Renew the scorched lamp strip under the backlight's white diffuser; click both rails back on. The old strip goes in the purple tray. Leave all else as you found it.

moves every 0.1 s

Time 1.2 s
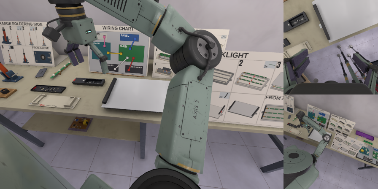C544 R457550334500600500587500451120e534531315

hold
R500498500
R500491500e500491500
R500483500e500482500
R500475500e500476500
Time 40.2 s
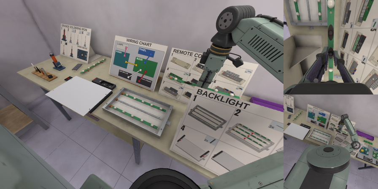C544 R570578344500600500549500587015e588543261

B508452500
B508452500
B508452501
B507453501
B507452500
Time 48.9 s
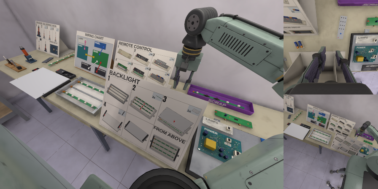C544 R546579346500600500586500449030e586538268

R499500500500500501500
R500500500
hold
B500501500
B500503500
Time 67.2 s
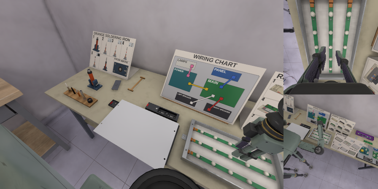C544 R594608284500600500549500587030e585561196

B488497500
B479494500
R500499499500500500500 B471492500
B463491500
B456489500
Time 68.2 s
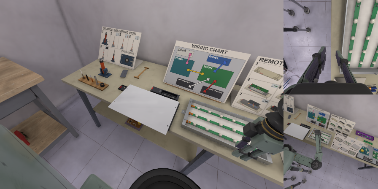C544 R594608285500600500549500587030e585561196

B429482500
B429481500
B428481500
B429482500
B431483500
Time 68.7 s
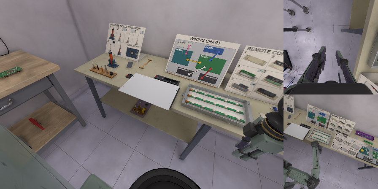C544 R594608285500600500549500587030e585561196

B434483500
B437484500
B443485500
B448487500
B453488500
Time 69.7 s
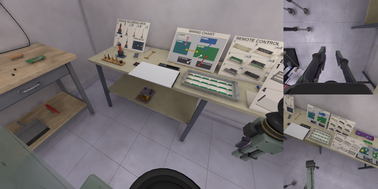C544 R594608285500600500549500587030e585561196

hold
hold
hold
hold
R497500507502500499488
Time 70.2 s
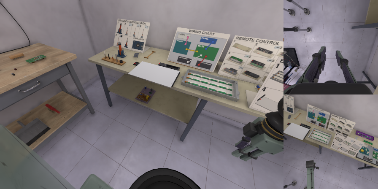C544 R594608285500600500549500587030e585561196

R493501517504500498500
R487502532507500496500
R483503544510500495500e512501523
R480504554512500493500e514499529
R478504558513500493500e515500535
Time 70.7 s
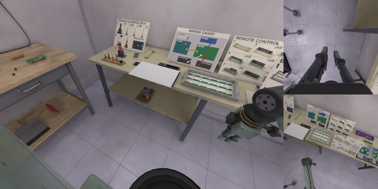C544 R587609302508599513549485586018e590561205

R475503562515500492500e515501540
R475503563515500492500e514500543
R475503562515500492500e512500545
R473503561516500492500e509500549
R470503560517499492500e507502549
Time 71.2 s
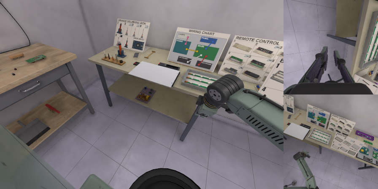C544 R575611334521591536545458579018e597560229

R466502559518499491500
R464502556518500490500
R461502555519500490500
R457502552520500490500
R454502549521500489500e487510568
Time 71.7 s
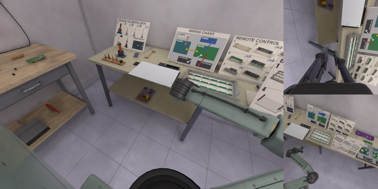C544 R556612363535570562534429562018e597564259

R451501546521500489500e479512572
R450501544521500488500e472514573
R448501541521500488500e464515572
R446500539522500488500e457516569
R446500537522500488500e449518565
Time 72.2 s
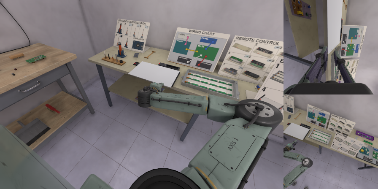C544 R530613385546536581517407531018e581570296

R445500536522500488500e445520559
R451501532520500490500e446517548
R458501528517499491500
R471499520512500493500
R481500512507500495500
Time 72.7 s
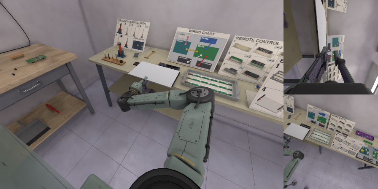C544 R507613401549501587500400501018e556579319

R492500505504500498500
R498500502
hold
hold
hold
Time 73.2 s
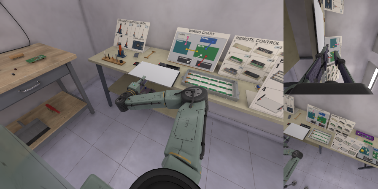C544 R505613402549497587499400497018e553580321

R501507501
R502515503
R503526506e495512502
R505530510
R509523517
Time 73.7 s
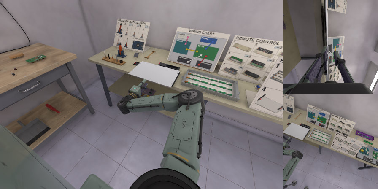C544 R507623405549496587498400497018e552584321

R512512522
R512503522
R510500518
R509500514e501495500
R507500511
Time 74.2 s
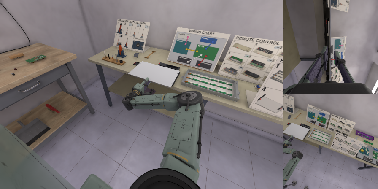C544 R512625414549497587499400497018e552586321

R503499507
hold
R500500500
R500500499500500500482
hold
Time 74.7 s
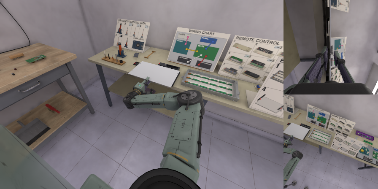C544 R513625416549497587499400497018e551585321

R500500500
hold
hold
hold
hold
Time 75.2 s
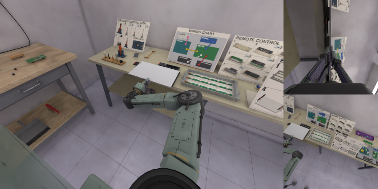C544 R513625416549497587499400497002e551585321

hold
hold
hold
R500495500
R500488500
R501477500
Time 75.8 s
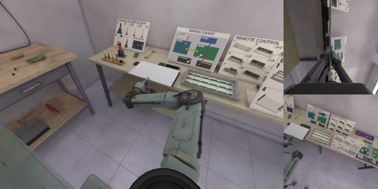C544 R513623416549497587499400498001e552584321

R504471499
R518473494e519479490
R533482489e529481482
R546490486e535485476
R550496484e535488473
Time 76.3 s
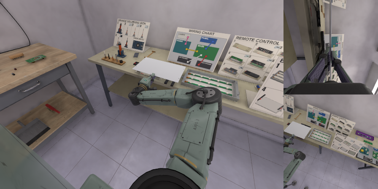C544 R522613413548498588499400498001e563575314

R553500482e535489470
R553500482e532489469
R552499483e531489467
R552500483e528490466
R552499483e525489466
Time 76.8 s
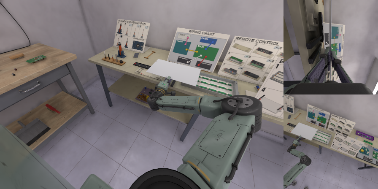C544 R551613403548497588499400498001e580570297

R554501482e524490463
R553498482501501499500e521488464
R551500483e518491466
R552499483e517490464
R554500482e515491464
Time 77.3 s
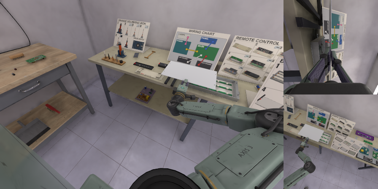C544 R575613395548497587499400498001e591564278

R553499482e512491466
R551499483e510493468
R551500483e508495471
R548500484
R537506487
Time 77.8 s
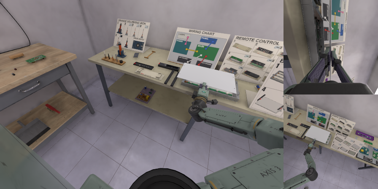C544 R604613385548497587498400497001e595560262

R526511491
R513515495
R505513498
R500508500
R500502500
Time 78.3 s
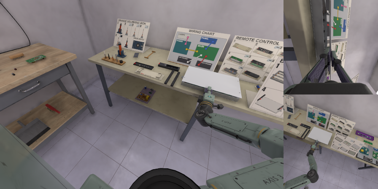C544 R612619382549497587498400497001e597565259

hold
hold
R500500500
R500502500e499499504
R499504500e500504503
R499505500502501499500e501506501
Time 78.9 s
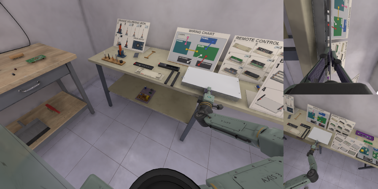C544 R612620382549497587498400498001e597565260

R500505499
R500505500
R500504500
R500504500500500500500
R500504500498500500500
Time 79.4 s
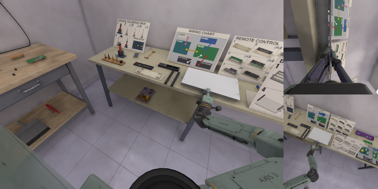C544 R611623382549496587498400496001e597569260

R500502500498500501500
R500500500498500501500
hold
R500500500
hold
hold
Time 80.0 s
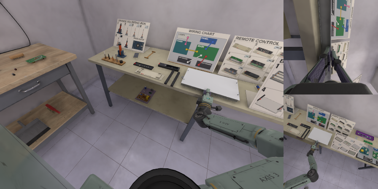C544 R611623382549499587500400499001e597567260

R500500500500500500512
hold
hold
hold
hold
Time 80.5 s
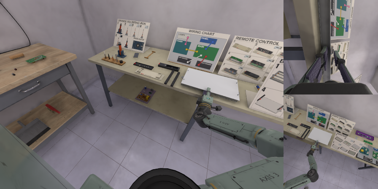C544 R611623382549499587500400499018e597567260

hold
R498500496
R495500490
R490498482e501493489
R486494475e501489484
R485483474500501501500e502488475
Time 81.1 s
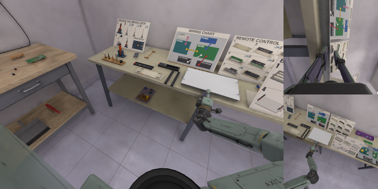C544 R608622375549499587500400500018e597564256

R486464479500502502500e501481470
R483459487498505508518
R475471492496511516500
R468488495494516522500e495487514
R466498496493519525500e498504522
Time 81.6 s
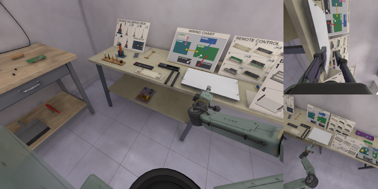C544 R597608368560515579520402503030e596554250

R466502496492519526500e498507526
R465502496492519526500e496505531
R464503496492519526500e494505534
R464502496493519526500e493507534
R464502496493519526500e491502533
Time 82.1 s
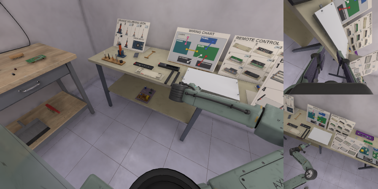C544 R579609366566553553562422501036e594557265

R464502496492519526500e490501532
R463501496492519526500e490506531
R464502496492519526500e492512527
R464502496492519526500e491507524
R464502496492519526500e490498520
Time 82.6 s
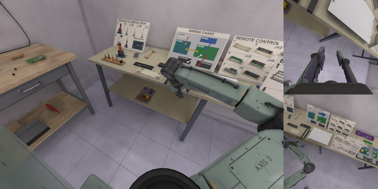C544 R561610363547585524588456484036e589560279

R464501496493519526500e491494515
R463500496493519526500e494503513
R465500497493518524500e496511512
R470501497494516521500
R477501498495512517500
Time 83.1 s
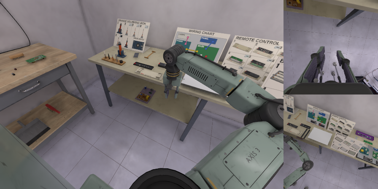C544 R543610361512599503590491458036e587562286

R484500499497508512500
R491500499498504506500
R497500500500502502500
R499500500
hold
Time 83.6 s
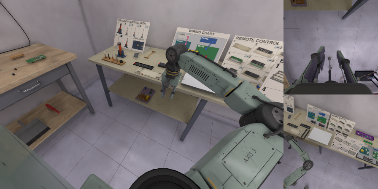C544 R538610361500600500587500451036e587565286

hold
B503500500
B512501500
B524502500
B536503500
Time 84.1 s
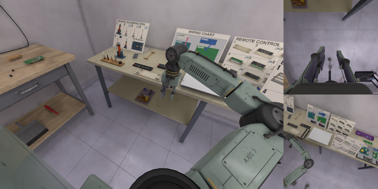C544 R538610361501600501587500451036e586565285

B547503500
B556503500
B563504500
B568504500
B569504500
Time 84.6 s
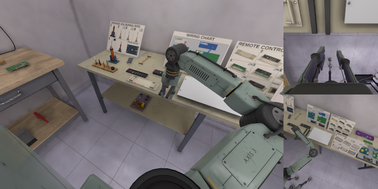C544 R538610361501600500587500451036e585565283

B567504500
B562504500
B556504500
B549504499
B538503499
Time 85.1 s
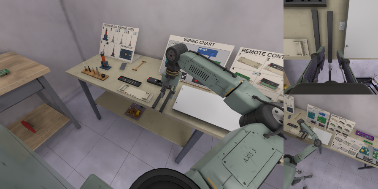C545 R538610361500600500587500451036e586565284

B527502500
B514500501
hold
R500499499500500500500
R500499499
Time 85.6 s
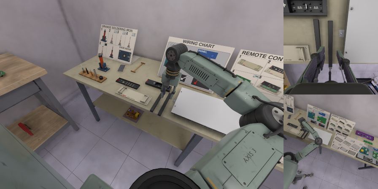C544 R539610361500600500587500451036e587565287

hold
hold
hold
R500506500
R500513500
R499522500
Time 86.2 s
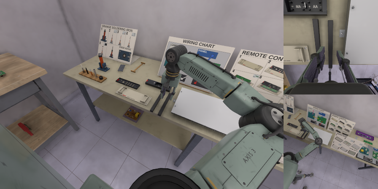C544 R538613361500600500587500451036e587567286

R499525500
R499525499
R500519499
R500515500e501505499
R500511500
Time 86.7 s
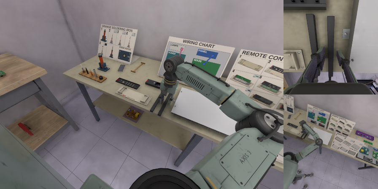C544 R538624361500600500587500451036e588572286

R500506500
R500502500
hold
R500500500500500501464
R500500500
R500500500500500500500
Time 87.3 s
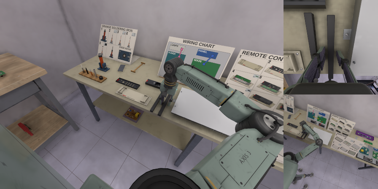C544 R538625361500600500587500451031e588573286

hold
R500500500
hold
hold
hold
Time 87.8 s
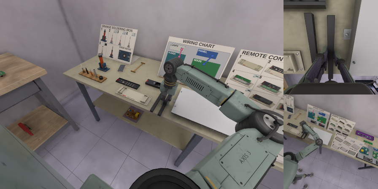C544 R538625361500600500587500451017e588573286

hold
hold
R500492500
R501483500
R505469501
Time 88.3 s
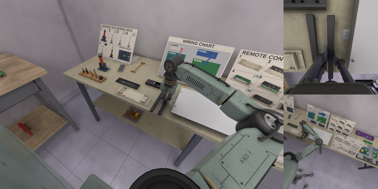C544 R538622361500600500587500451017e588572286

R513462503e499480498
R530469508e501482494
R545483511
R544497511
R533505509500500500500
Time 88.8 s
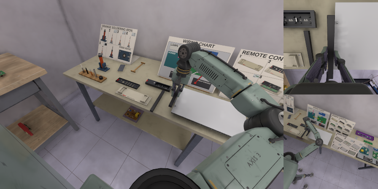C544 R554610364499600500587501451017e589566283

R519510505
R509512502
R502509500
hold
hold
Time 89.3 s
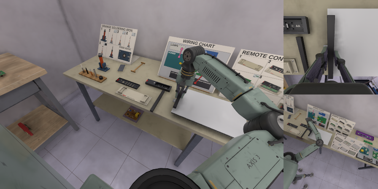C544 R559614366500600500587500451017e589569282

hold
hold
R499503500
R499507500
R500510500
R500510500
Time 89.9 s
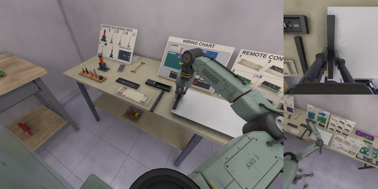C544 R559617366500600500587500451017e590570282

R500511500
R500512500e500503501
hold
hold
R500507500
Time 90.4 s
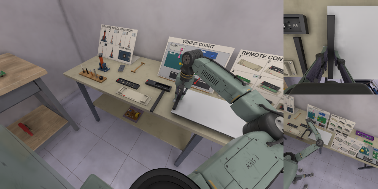C544 R559618366500600500587500451017e590570283

R500503500
R500499500
R500497500
R500496500
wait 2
R500497500
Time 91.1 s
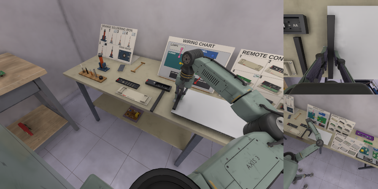C544 R559617365500600500587500451017e590570282

R500499500499500500519
hold
hold
hold
hold
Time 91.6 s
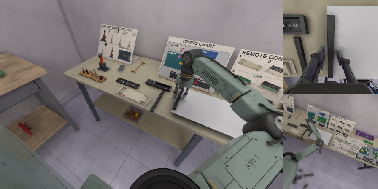C544 R559617366500600499587500451036e590570282

hold
R500499500
R499493500
R497486500
R486481501
R472479502e492485511
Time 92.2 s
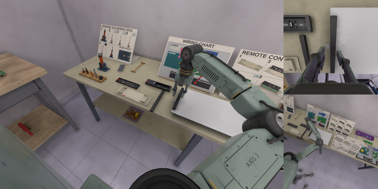C544 R555611366500600499587500451036e589568283

R456487503e489487516
R447497503
R449503503500500500500
R456503503
R470502502
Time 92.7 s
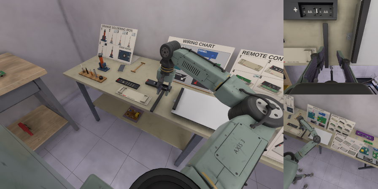C544 R531610368500600500587499451036e582565294

R480502501
R491501500
hold
hold
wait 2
R500506500
